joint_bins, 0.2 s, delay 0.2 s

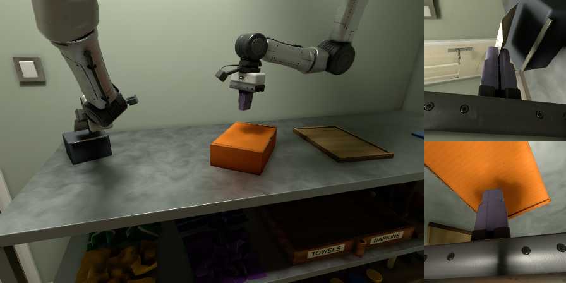R joints 10 5 -76 104 11 -98 -22, 192 87 169, 2 5 -100, 99 16 3, 0. L joints -6 59 -46 84 -81 -35 57, 400 496 153, 94 6 -35, -35 -2 -94, 0. Torso joints 698. Base. Camera -359 606 347, 76 -54 -37, -58 -81 0

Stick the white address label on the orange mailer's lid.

142 121 123 116 142 127 100 0 116 116 127 152 145 102 96 1 128 128 128 128
